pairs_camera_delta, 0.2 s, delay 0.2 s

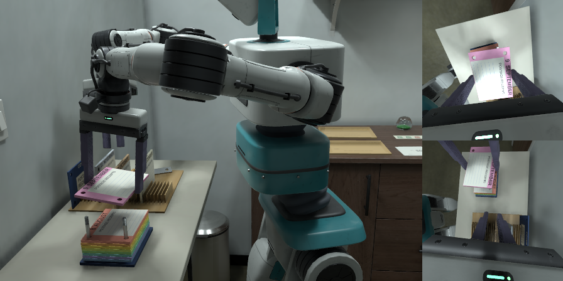R -245 6 1104, 8 99 -6, -97 9 23, 26. L -210 90 944, -8 93 35, -97 -15 18, 104. Base. Camera 505, -3 -96 -29

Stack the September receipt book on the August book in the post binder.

R: position x=-6 y=+43 z=+20 rotation rx=+0.3 ry=-7.0 rz=+5.3 | L: position x=+0 y=+36 z=+2 rotation rx=-3.6 ry=-4.1 rz=-7.6 grip=-4 | base forward=+0 left=+0 turn_left=+0.0
